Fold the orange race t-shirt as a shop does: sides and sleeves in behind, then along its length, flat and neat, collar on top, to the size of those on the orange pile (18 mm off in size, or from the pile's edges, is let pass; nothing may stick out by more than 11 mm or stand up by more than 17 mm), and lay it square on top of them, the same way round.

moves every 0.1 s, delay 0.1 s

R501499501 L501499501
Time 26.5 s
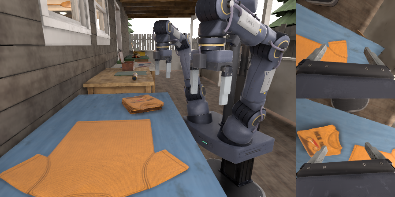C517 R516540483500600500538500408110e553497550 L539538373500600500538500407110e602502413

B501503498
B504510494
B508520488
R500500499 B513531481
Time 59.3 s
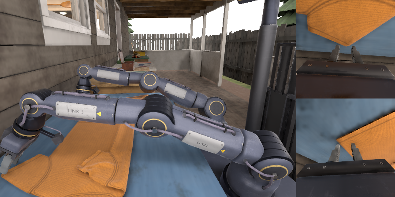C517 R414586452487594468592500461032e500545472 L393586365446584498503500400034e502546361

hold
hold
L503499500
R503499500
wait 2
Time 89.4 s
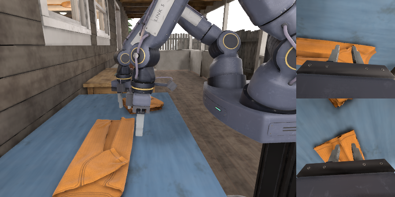C517 R470573455500600500595500469033e517455476 L490566379490600500503500400035e532440363

hold
B501500500
B509499500
B524498500
B538498499
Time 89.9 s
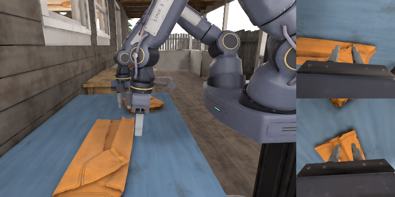C517 R464572455499600500595501469033e513455476 L484566379490599500503500400035e528440363

B544498499
B542498499
B528498500
hold
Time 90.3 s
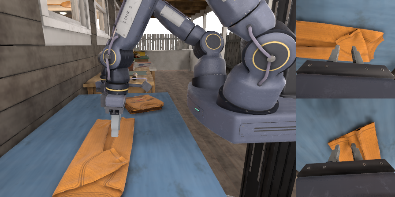C517 R449573456500600500595500469033e497454477 L468567379491600500503500400035e512440364

hold
hold
hold
hold
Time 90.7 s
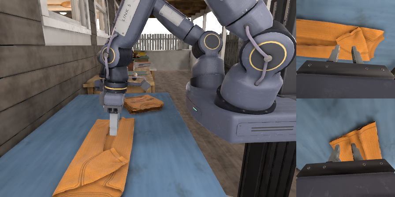C517 R450572456500600500595500469033e497454477 L470566379490599500503500400035e512440364

hold
hold
R499499500500496500500 L503499510
R496499500500491501500 L504500521
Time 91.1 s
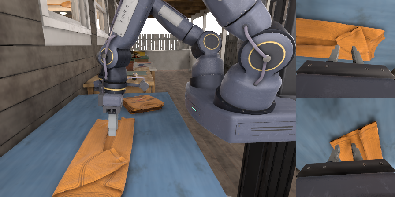C517 R449573456500600500596500470033e497455477 L470566380490600500503500400035e512440365

R495499500499488501500 L505500529499500500500
R495499500499487501500 L506500530
R495499500500486501500 L506500532499500499500
R494500499500485501500 L506501533
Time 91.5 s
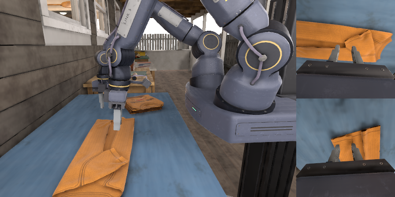C517 R447573456499600499599501489033e496456479 L472567393491600498503499400035e513441375

R494500500499484501500 L506501533499500500500
R494500500499483501500 L506501534499500500500
R494500500499483501500 L506502535
R494501499499482501500 L506503534499500499500
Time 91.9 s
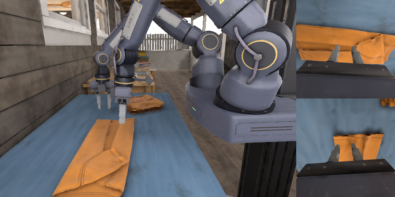C517 R444573456498600497599502512033e495459482 L474567407491600497503497400035e514442386

R495501499499482501500 L506503533
R495501499499481502500 L505503534
R495502499499481502500 L505504533499500500500
R495503500500481501500 L504505532
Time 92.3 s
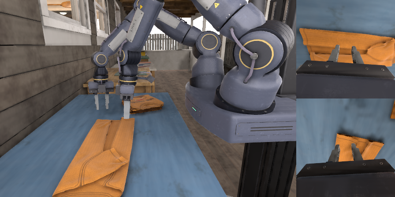C517 R442574456497600495592505538033e494462485 L476569421492600495504496400035e515446396

R495503499500480501500 L504505531499500499500
R496503499499480501500 L503506529499500499500
R497504499499480502500 L503506528
R497504500499480502500 L503507527499500500500
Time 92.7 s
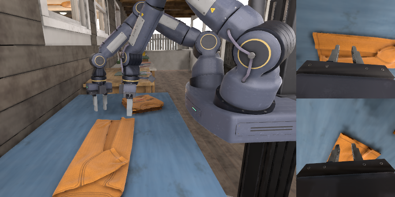C517 R439576456497600493576507565033e493466488 L478572435493600493503494400035e516451405

R497505499499480502500 L502507525
R497505499499481501503 L502508523499500500500
R498505499500481501500 L501508521
R499505498499481501500 L501509519499500499500
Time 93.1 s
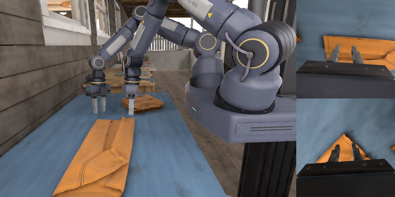C517 R438578456498600492557508582034e492470491 L478575443493599492503492400035e517456412

R500506499499481501500 L500509517
R500506499499482501500 L500509516499500500500
R500507499500483501500 L500509514499501500500
R500506499499483502500 L500509513
